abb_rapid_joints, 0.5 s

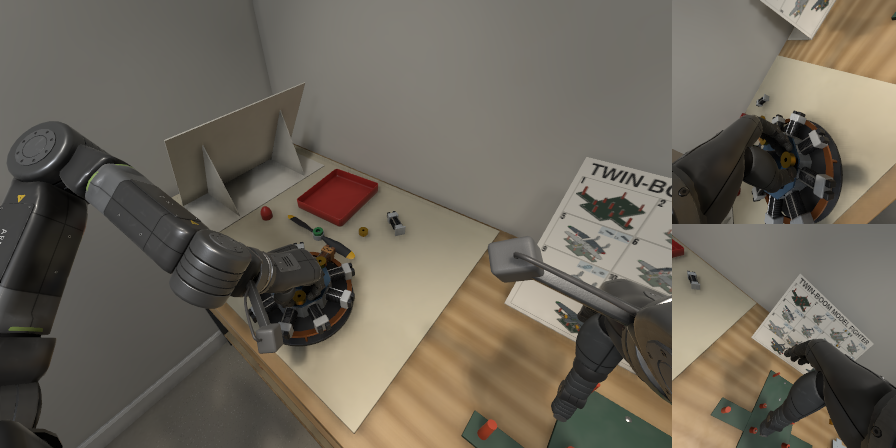R joints 114 50 -67 103 -103 98 -131, 528 -232 1074, 0 0 -100, 100 0 0, 96, tips 15 -12 123, 21 106 124, 4 106 125, -13 107 122, -28 104 102. L joints 132 38 -107 129 73 -81 75, 443 126 940, 5 24 -97, -98 22 1, 22, tips 14 -27 125, 24 -64 125, 6 -65 125, -9 -41 57, -22 -40 52. Torso joints 179. Base. Camera 282 -156 1398, 51 53 -68, 67 -74 -8
T_ROB_R: MoveAbsJ [113.8,49.6,-66.8,102.7,-103.2,98.3,-130.8], vmax, fine, tool0;
T_ROB_R: g_MoveTo 96.0;
T_ROB_R: Set_thumb [14.9,-12.0,123.1];
T_ROB_R: Set_index [21.1,105.6,124.2];
T_ROB_R: Set_middle [3.9,106.3,125.3];
T_ROB_R: Set_ring [-12.5,106.7,121.6];
T_ROB_R: Set_little [-28.2,104.3,102.2];
T_ROB_L: MoveAbsJ [132.5,38.5,-106.9,129.5,73.0,-80.7,74.9], vmax, fine, tool0;
T_ROB_L: g_MoveTo 22.5;
T_ROB_L: Set_thumb [13.9,-27.0,124.7];
T_ROB_L: Set_index [24.0,-64.2,125.3];
T_ROB_L: Set_middle [6.4,-64.7,125.2];
T_ROB_L: Set_ring [-9.1,-41.5,57.1];
T_ROB_L: Set_little [-21.7,-39.8,52.5];
Set_torso [178.9];
Set_base [0.0,0.0,0.0];

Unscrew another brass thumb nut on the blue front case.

T_ROB_R: MoveAbsJ [113.8,49.5,-66.8,102.6,-103.2,98.3,-130.9], vmax, fine, tool0;
T_ROB_L: MoveAbsJ [126.9,54.0,-103.3,125.0,92.2,-55.2,4.6], vmax, fine, tool0;
T_ROB_L: g_MoveTo 25.6;
T_ROB_L: Set_thumb [14.7,-27.9,124.6];
T_ROB_L: Set_index [24.1,-67.0,125.4];
T_ROB_L: Set_middle [6.4,-67.2,125.2];
T_ROB_L: Set_ring [-10.3,-39.8,65.3];
T_ROB_L: Set_little [-20.7,-38.8,57.5];
